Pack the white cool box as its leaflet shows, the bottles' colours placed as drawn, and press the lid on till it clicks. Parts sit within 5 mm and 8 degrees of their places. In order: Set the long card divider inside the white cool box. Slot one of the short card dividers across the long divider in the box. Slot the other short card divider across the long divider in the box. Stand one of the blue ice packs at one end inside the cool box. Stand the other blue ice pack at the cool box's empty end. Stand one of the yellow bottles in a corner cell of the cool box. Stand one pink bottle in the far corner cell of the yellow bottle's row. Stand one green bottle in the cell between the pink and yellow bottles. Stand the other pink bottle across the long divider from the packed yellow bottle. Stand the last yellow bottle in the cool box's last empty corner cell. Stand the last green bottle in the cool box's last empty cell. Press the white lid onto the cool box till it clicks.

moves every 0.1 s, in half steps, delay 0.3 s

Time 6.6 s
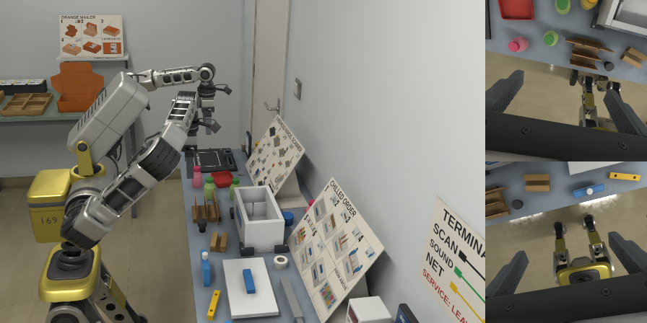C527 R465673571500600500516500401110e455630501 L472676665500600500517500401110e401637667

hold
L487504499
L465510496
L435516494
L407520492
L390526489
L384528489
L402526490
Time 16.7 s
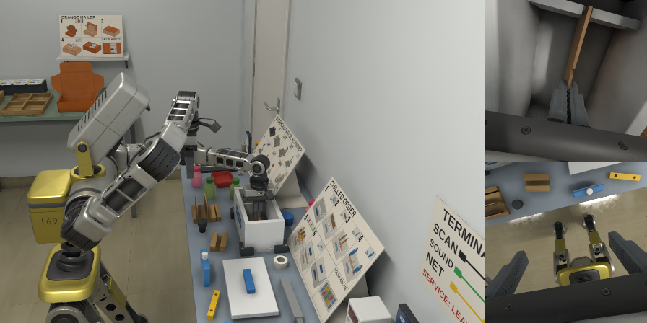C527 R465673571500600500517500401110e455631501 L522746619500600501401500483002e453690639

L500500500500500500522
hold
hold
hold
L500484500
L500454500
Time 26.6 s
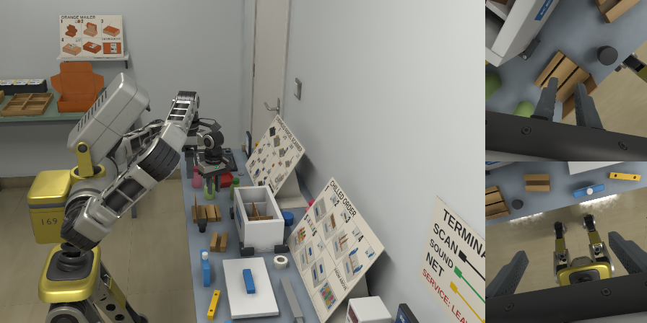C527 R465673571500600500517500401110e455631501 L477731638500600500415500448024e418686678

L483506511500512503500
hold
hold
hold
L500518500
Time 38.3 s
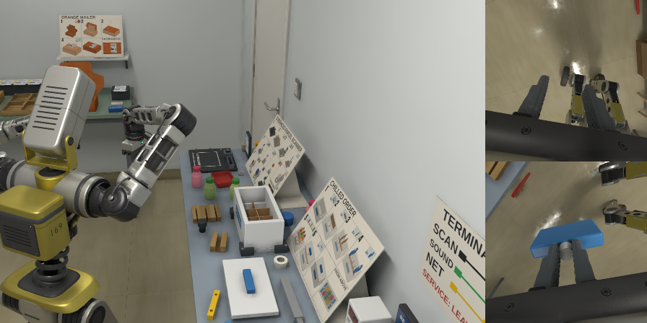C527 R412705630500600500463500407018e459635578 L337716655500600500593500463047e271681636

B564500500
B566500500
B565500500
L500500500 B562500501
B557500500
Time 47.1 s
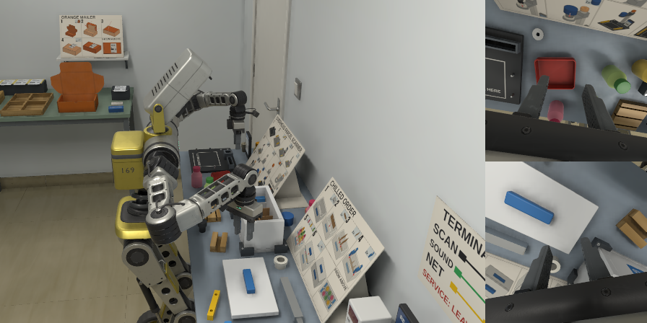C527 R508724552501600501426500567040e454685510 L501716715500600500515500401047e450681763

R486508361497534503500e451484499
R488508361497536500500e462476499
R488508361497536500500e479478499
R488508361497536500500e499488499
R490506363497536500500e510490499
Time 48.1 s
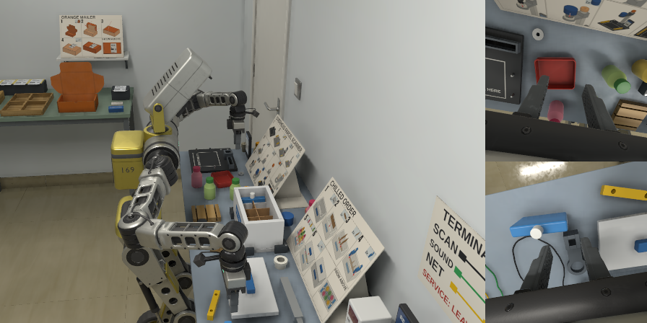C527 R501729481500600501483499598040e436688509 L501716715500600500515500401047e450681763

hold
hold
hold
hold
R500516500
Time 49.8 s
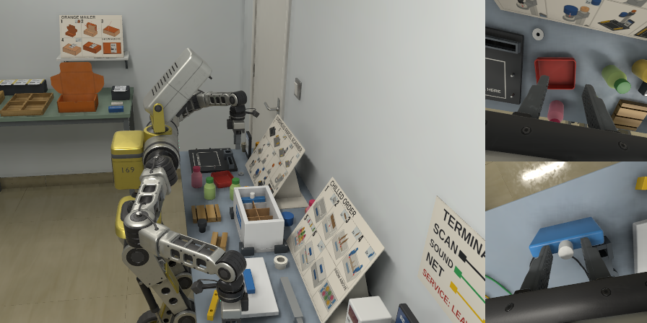C527 R500742472500600500491500600040e439687509 L501716715500600500515500401047e450681763

hold
R500492500
R500478500
R500460500
R500442500
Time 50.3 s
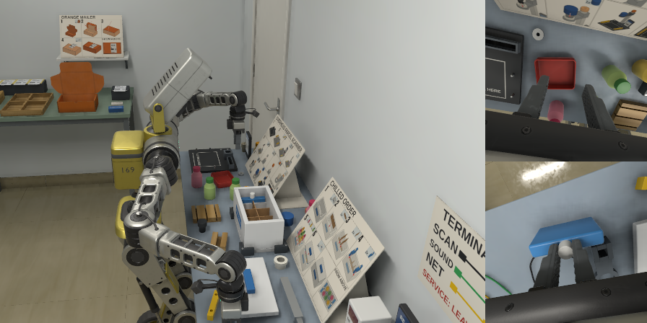C527 R500742472500600500491500600018e439687509 L501716715500600500515500401047e450681763

R504428516500488500500e508504500
R509418542500470500500
R516428575500458500500
R521452606500454503500
R526468627501454501500
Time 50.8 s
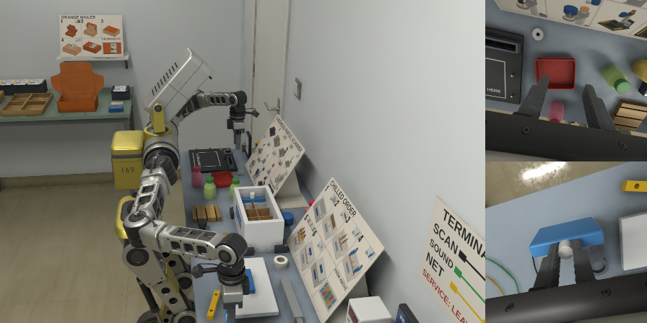C527 R501728474500600500485500599018e439687509 L501716715500600500515500401047e450681763

R527474634501454501500
R524476634501454501500
R527474634503454500500
R527474634503454500500
R527474634501454501500
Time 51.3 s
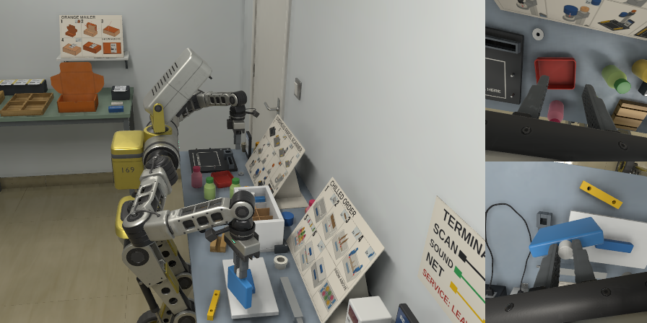C527 R507716504500600499445501584018e439687509 L501716715500600500515500401047e450681763

R527476634500454500500
R527476634501454499500
R526476636503454500500
R526474636501454501500e596466534
R527474634501454501500e598458544
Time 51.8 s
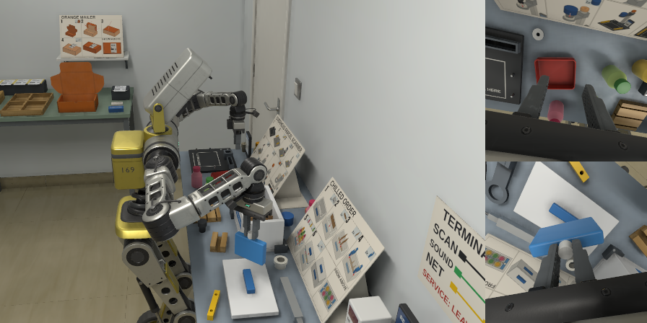C527 R515710540500600499415501553018e453682510 L501716715500600500515500401047e450681763

R527474634501454501500
R527476634503454500500
R527480631501454499500
R520496605500460500500
R511522562500468500500
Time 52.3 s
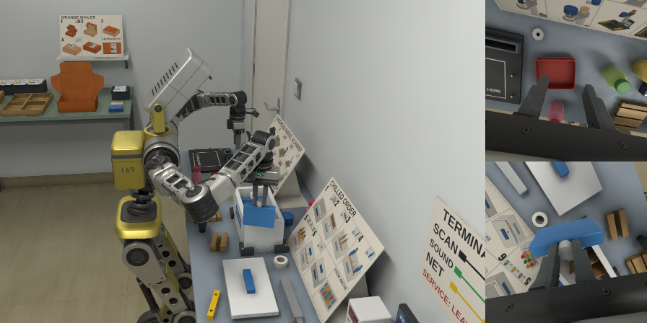C527 R522703575500600499401500513018e478673520 L501716715500600500515500401047e450681763

R506530525503478500500
R501518507
hold
hold
hold
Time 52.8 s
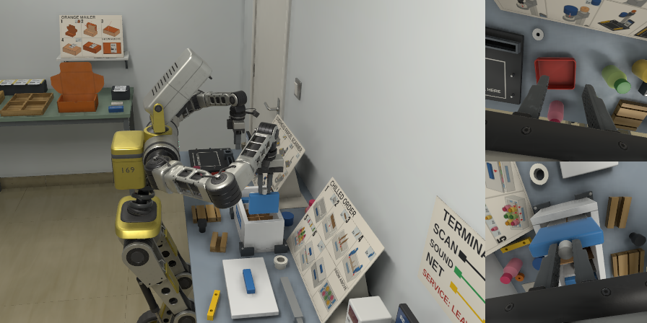C527 R526705594500600500401500483018e494669533 L501716715500600500515500401047e450681763

R500514500
R500530500
R501544499
R500552497e494514492
R500554494
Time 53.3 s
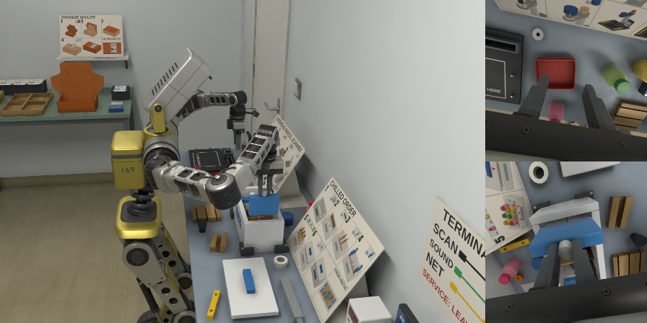C527 R526708594500600500401500483018e493670533 L501716715500600500515500401047e450681763

R500552494
R500552497
R500552500
R500552500
R499554501
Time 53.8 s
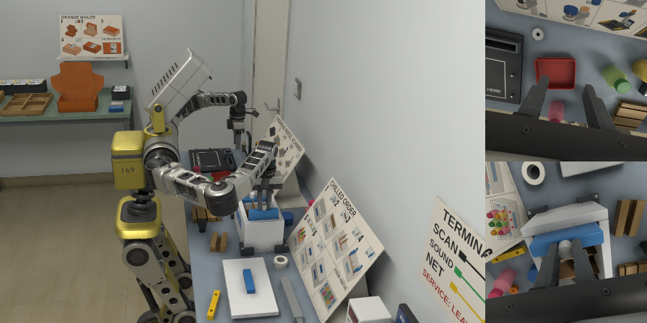C527 R526722594500600500401500483018e492675531 L501716715500600500515500401047e450681763

R499548501
R500538500
R500524500
R500514500
hold
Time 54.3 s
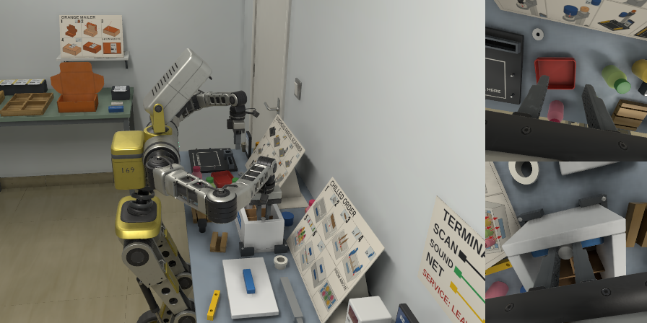C527 R526736594500600500401500483018e492680530 L501716715500600500515500401047e450681763

hold
R500502500500500500529
hold
hold
hold
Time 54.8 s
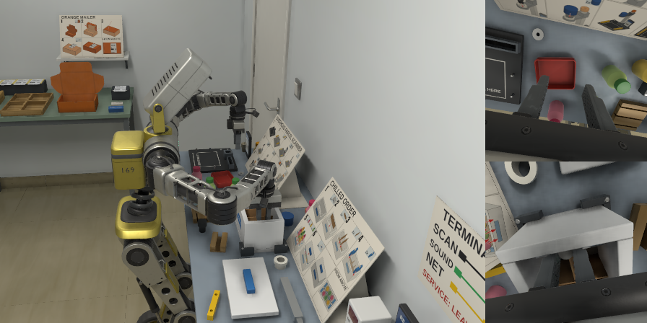C527 R526738594500600500401500483018e492682530 L501716715500600500515500401047e450681763

R500496500 L501500504
R500484500 L511502525500506500500
R500468500 L521506552500512500500
R500448500 L534510588500518500500
R503434503500496500500e503470506 L545512613500524500500
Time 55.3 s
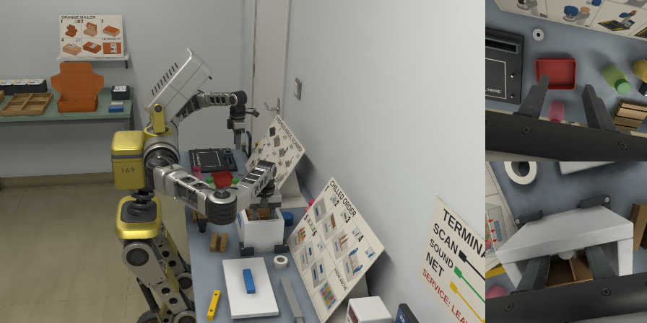C527 R526738594500600500401500483047e492682530 L501716716500600500515500401047e450681763

R517432517493472499500 L550512626500526500500
R537442534484446496500 L553514629500526500500
R562474559484434493500 L554514630501526499500
R579504576486434492500 L553514629501528499500
R584520580486438489500e537500557 L551516622501528499500e541492484
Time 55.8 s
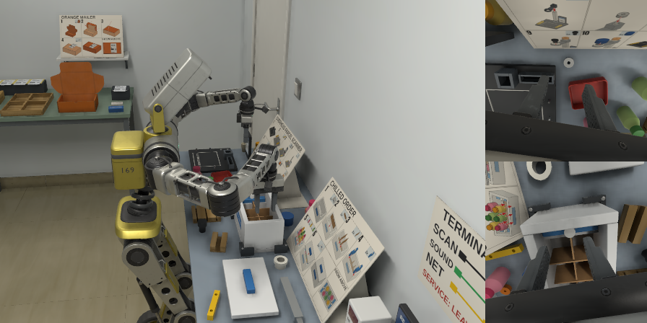C527 R529723596502600497405501470047e494676532 L512719743500600499495499400047e446683764

R584522580487440487500e544496592 L548518613501526499500
R586522583487438487500 L533528581504520499500
R589524589491436486500 L518542544504516499500
R588524588494438483500 L509534517
R585522585496440482500 L504512504501504499500
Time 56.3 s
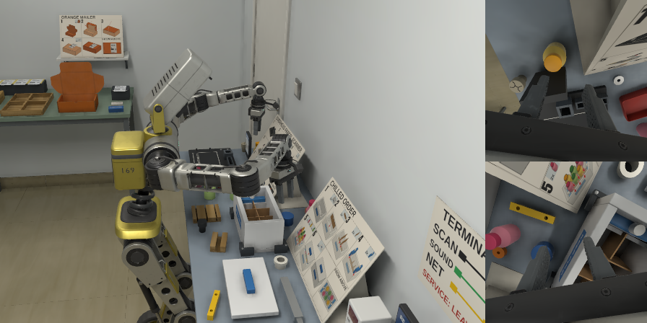C527 R550724616515598488438500421047e509673555 L525724775500600499471499404047e455682761

R568518568497450486500
R548512548499466490500
R527506524501482493500
R510504507
hold
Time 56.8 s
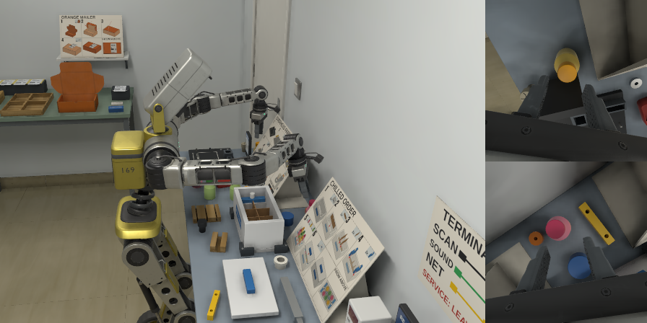C527 R570729637531595495486499401047e514676577 L527729779500600500465500406047e458684759

hold
R506516500 L501516499
R513532499499500499500 L503534497
R516542499 L503544497
R516544499 L501546499
